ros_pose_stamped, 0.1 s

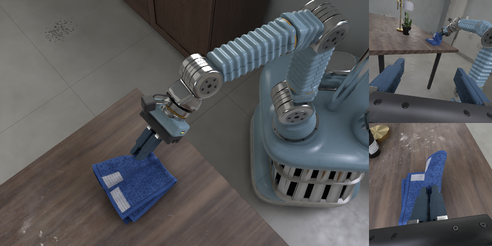R 347 -631 852, 56 -57 -60, -70 -71 3, 8. L 286 102 906, 22 -97 -7, -97 -22 5, 94. Camera 619 -511 1575, -44 -3 -90, -6 100 0
right_pose: {position: {x: 0.3474, y: -0.6309, z: 0.8517}, orientation: {x: 0.831, y: -0.334, z: 0.407, w: 0.179}}
right_gripper: {position: 0.0082}
left_pose: {position: {x: 0.2860, y: 0.1020, z: 0.9061}, orientation: {x: 0.581, y: -0.444, z: 0.522, w: 0.439}}
left_gripper: {position: 0.0940}

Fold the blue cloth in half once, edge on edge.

right_pose: {position: {x: 0.3502, y: -0.6281, z: 0.8511}, orientation: {x: 0.833, y: -0.330, z: 0.403, w: 0.188}}
right_gripper: {position: 0.0049}
left_pose: {position: {x: 0.2860, y: 0.1020, z: 0.9060}, orientation: {x: 0.581, y: -0.444, z: 0.522, w: 0.439}}
